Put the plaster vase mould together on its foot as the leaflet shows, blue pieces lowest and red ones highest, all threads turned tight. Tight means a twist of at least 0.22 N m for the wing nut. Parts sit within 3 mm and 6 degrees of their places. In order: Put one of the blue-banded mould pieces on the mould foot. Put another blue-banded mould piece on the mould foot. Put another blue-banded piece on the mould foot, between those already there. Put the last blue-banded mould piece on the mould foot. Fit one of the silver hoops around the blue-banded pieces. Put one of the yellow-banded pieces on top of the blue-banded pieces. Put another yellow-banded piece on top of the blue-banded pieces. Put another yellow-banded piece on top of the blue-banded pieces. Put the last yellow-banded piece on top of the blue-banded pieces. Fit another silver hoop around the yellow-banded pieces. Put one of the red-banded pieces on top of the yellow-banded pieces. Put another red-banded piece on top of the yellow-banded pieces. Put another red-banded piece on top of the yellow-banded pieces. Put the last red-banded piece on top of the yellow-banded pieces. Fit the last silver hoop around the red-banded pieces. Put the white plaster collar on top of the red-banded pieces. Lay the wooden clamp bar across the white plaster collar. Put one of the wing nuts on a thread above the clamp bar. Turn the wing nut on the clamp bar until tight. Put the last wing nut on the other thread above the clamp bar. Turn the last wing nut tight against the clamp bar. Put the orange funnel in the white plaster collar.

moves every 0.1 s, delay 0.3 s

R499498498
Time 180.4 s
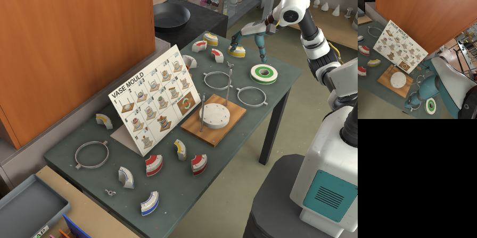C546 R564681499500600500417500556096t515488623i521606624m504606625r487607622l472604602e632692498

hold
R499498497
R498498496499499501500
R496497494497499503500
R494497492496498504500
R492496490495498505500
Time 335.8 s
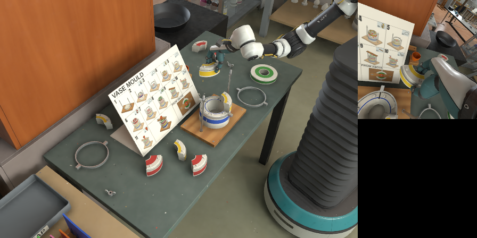C546 R542739552484597484443504582026t515526624i523567625m506566625r490543556l478542551e630723575

R512504442500509502500
R514509445498512501500
R514513448497512501500
R511515462497510501500
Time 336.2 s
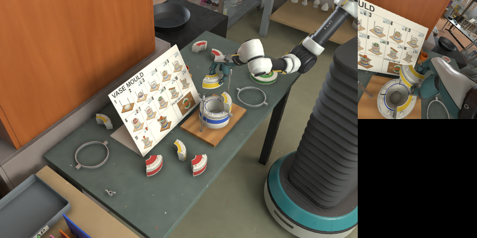C546 R545738527480597489444498583026t515526624i523567625m506566625r490543556l478542551e635724545

R508514475498507500500
R505508489
hold
hold
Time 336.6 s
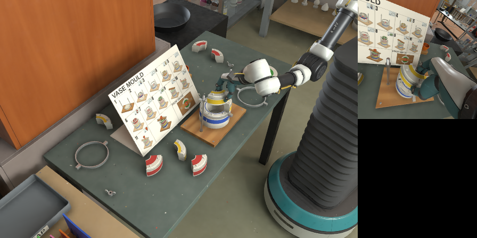C546 R549745510477597489456500590026t515526624i523567625m506566625r490543556l478542551e639720531

hold
hold
R502498501
hold
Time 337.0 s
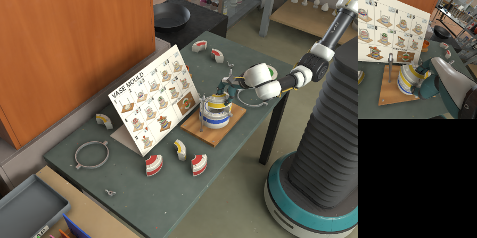C546 R549746510478597489457501590026t515526624i523567625m506566625r490543556l478542551e639720530

R502499501
hold
hold
hold
R502501500500501501500
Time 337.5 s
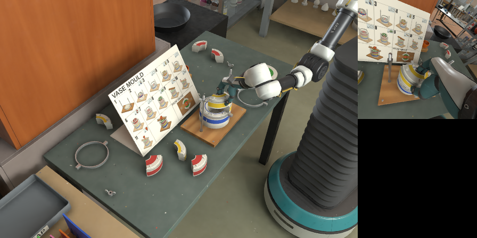C546 R549746510478597489457501590026t515526624i523567625m506566625r490543556l478542551e639720530

R502506501
R502513501
R501516500
R501518500
R501516500
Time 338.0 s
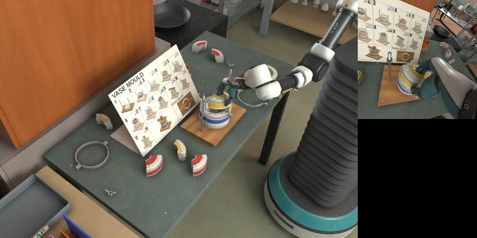C546 R550748510477597489458500591026t515526624i523567625m506566625r490543556l478542551e640721531

R502512501
R501508502
R501504502
R501502502t500519495
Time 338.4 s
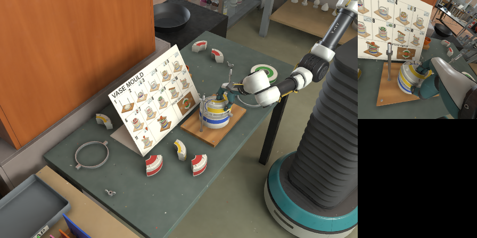C546 R549755510477597489458500591026t515526624i523567625m506566625r490543556l478542551e641722532

R501501501
R501502500
R502503500
R502503500
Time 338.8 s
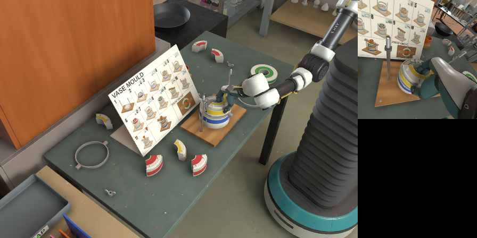C546 R549758511477597489458500591026t514526624i523567625m506566626r490543556l478542551e641722533

R502502500t503520495i499491498
R501501499
hold
hold
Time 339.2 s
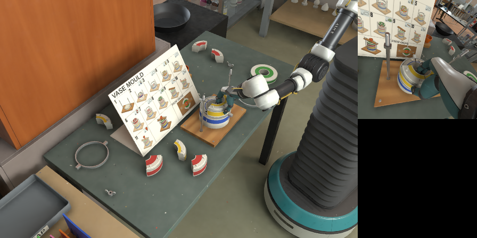C546 R549760511477597489458500591026t513525624i523566625m506566626r490543556l478542551e641722533

Rt502515496i499493498m500492497
Rt500505499i500498499m500497499
R502501500t500499500i500501500m500501500
Rt500497500i500503500m500503500
Rt500495500i500505500m500505500
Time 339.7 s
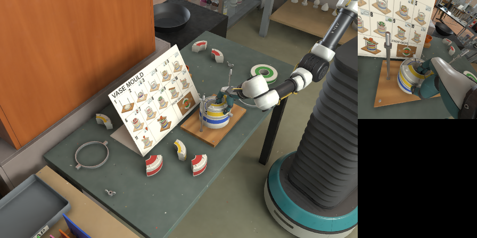C546 R549760511477597489458500591026t514525624i523567625m507566626r490543556l478542551e641722533

Rt501494500i500507500m500509500r500498505l501498502
Rt501496500i500505500m500506500l501497503
Rt501499500r500498510l500498505
Rr500499509
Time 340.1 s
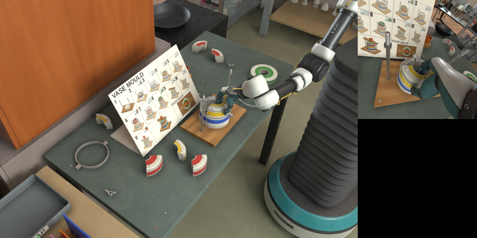C546 R549760511477597489458500591034t514521624i523571625m507570626r490543556l478542551e641722533

Rr500500509l500500502
Rr500501507l500500502
hold
Rr499501504
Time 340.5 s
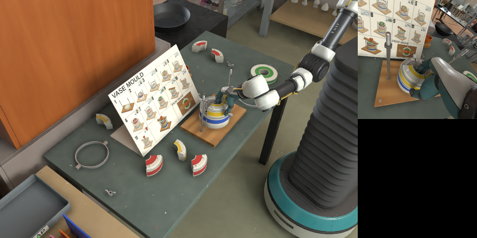C546 R549760511477597489458500591041t514519624i523575625m507575626r490540564l478539556e641722533

Rl501500502
hold
R501497500
R501489500r500501501
R501478500t500497500i500502500m499502500
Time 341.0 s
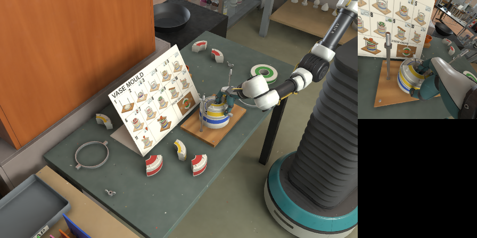C546 R549759511477597489458500591041t515519624i523575625m507575626r490540570l479539559e641722533

R502469499r501499497
R505468495501497499500r501499496
R508470489504492496500
R512472482507487492500r500500498
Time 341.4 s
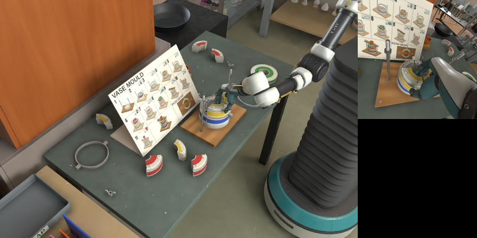C546 R549753511477597489458500591044t514517624i523576625m506576626r490540571l479539559e640722532

R516470473511482488500r500500499
R518471471512481488500
R517474474511483490500r500501499
R512483484508488494500
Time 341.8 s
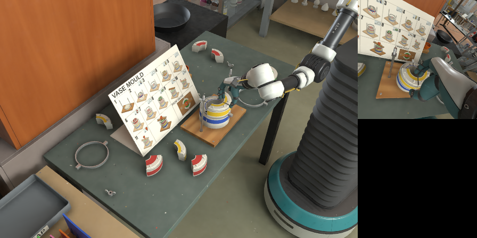C546 R554742505488599495444498583046t514516624i523577625m506577626r490540567l479539559e640718526

R506491493504494497500
hold
hold
hold
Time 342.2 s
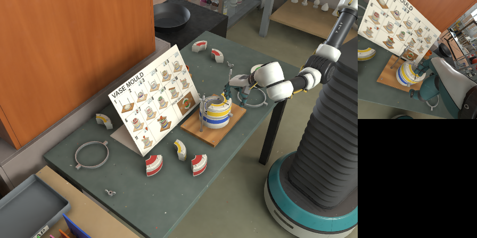C546 R559735498498600505429495571046t514516624i523577625m506577626r490540566l479539559e641714519

hold
B504498504
B512493510
B522488517
